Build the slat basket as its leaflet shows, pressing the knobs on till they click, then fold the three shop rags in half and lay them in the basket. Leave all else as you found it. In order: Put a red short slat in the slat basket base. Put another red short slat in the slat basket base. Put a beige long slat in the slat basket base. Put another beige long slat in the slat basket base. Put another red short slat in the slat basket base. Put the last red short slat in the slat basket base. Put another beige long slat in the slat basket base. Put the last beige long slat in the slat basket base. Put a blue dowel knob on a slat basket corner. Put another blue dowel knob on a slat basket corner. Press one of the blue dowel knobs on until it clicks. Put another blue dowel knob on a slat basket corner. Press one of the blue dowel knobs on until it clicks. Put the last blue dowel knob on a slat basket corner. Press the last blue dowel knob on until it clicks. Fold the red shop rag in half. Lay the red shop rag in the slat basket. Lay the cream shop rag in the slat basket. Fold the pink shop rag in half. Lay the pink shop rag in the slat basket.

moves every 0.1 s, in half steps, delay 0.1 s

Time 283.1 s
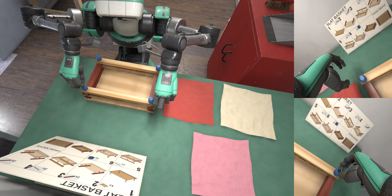C562 R434643346501600500480500402002t515538625i524554626m506556625r490540566l479539559e372616420 L519634321499600499519501598044t515482624i524424625m506424625r490459566l478461560e578624400

Rt500505499i500497499m500498499
Rt501511496i499494498m500496498r500500498l500500499
Rt502515494i498493497m500494497r500500497l500500497
Rt501510496i498495498m500496498r500500497l501500497
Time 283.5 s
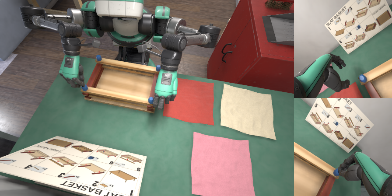C562 R434643346501600500480500402000t515543625i524551626m506552625r490540566l479539559e372616420 L519634321499600499519501598044t515482624i524424625m506424625r490459566l478461560e578624400

Rt501503499i499498499m500499500r500500497
Rr500500497l501501498
hold
R500502500r500501498l500501499
R500504500
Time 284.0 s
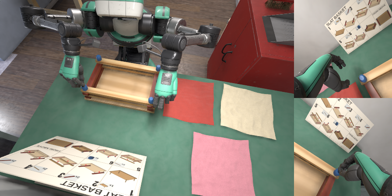C562 R434643346501600500480500402000t515543624i524551626m506552625r490540561l479540555e372616420 L519634321499600499519501598044t515482624i524424625m506424625r490459566l478461560e578624400

R500508500
R499508502
R499508502
R501508502t500504499i500497499
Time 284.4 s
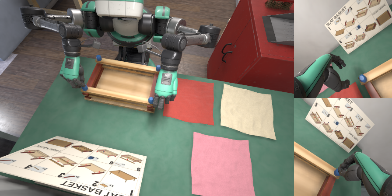C562 R434644346501600500480500402000t515543624i524551626m506552625r490541560l479541555e372616420 L519634321499600499519501598044t515482624i524424625m506424625r490459566l478461560e579624400

R502512501t501507497i499495498m500497498r500500501l500499501
R500514500r500500502l500499502
Rt501507498
Rr500500502
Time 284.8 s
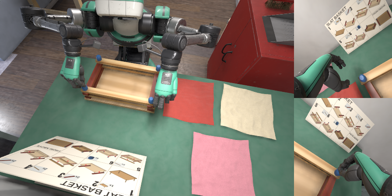C562 R435644346501600500480500402000t515543624i524551626m506552625r490541561l478540556e372617420 L519634321499600499519501598044t515482624i524424625m506424625r490459566l478461560e579624400

hold
hold
R498514499
R498516499
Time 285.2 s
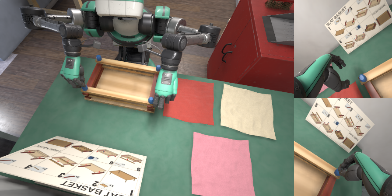C562 R435645346501600500480500402000t514543624i524551626m506552625r490541563l478540557e372617420 L519634321499600499519501598044t515482624i524424625m506424625r490459566l478461560e579624400

R498520499
R498522499
R498524499
R498528499
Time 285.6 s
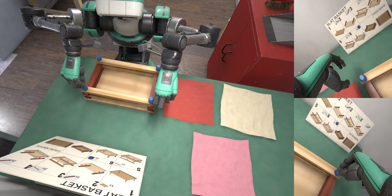C562 R435645346501600499480499402000t514543624i524551626m506552624r490541563l478540557e371617420 L519634322499600499519501598044t515482624i524424625m506424625r490459566l478461560e579624400

R498530499
R498532499
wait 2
R497528497
R497522497
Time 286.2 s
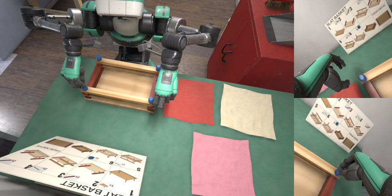C562 R435645347501600499480499402000t514544624i524551626m506552624r490541563l478540557e371617420 L519634322499600499519501598044t515482624i524424625m506424625r490459566l478461560e578624400

R497514497
R497504497
R498496499t501504499i499497499m500499500r500500501l501500501
R498490499t501499499i499500499m500501500r500500502l500500502e503490503
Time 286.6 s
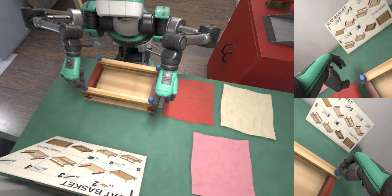C562 R435645346501600500480500402000t514544624i524551626m506552625r490541563l478540557e372617420 L519634321499600499519501598044t515482624i524424625m506424625r490459566l478461560e579624400

R500488500t500491500i500509500m500507500e503488505
Rt500496500i500503500m500502500r500500502l500500502
R500496500t500492500i500507500m500506500
Rt500493500i500506500m500506500
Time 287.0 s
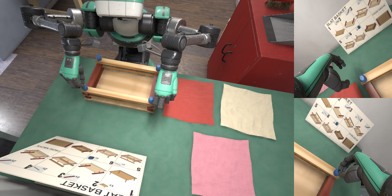C562 R435643346501600500480500402003t515538624i524556625m507557625r490541565l478540559e372616420 L519634321499600499519501598044t515482624i524424625m506424625r490459566l478461560e578624400

R500500500
hold
hold
Rt500497500i500503500m500502500
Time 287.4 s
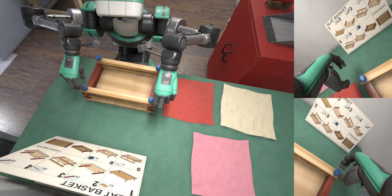C562 R434643346501600500480500402015t515532624i524562625m507562625r490541566l479540559e372615420 L519634321500600499519501598044t515482624i524424625m506424625r490459566l478461560e578624400

Rm500503500
hold
hold
Rt500497500i500503500m500503500
